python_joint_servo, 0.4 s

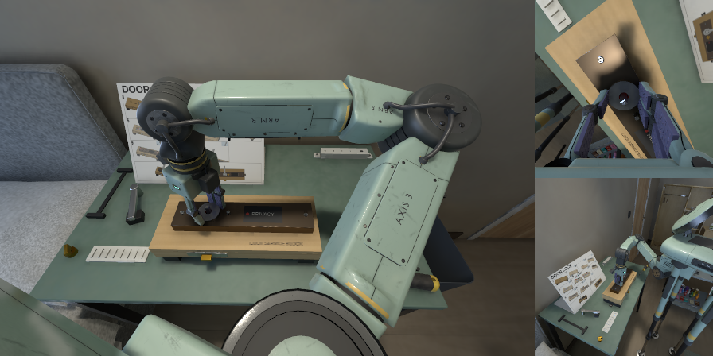R joints 20 109 -70 132 -63 91 35, 428 255 131, 0 0 -100, 99 -16 0, 45. Torso joints 606. Base. Head 22 48. Camera 229 30 534, 62 25 -74, 37 -93 0
arm.servo_j([0.346, 1.898, -1.222, 2.300, -1.101, 1.597, 0.608])
arm.gripper.move(0.045)
torso.move(0.606)
base.move(0.000, 0.000, 0.000)
head.move(0.383, 0.839)

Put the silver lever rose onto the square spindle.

arm.servo_j([0.345, 1.898, -1.223, 2.299, -1.101, 1.597, 0.608])
arm.gripper.move(0.060)
head.move(0.380, 0.838)
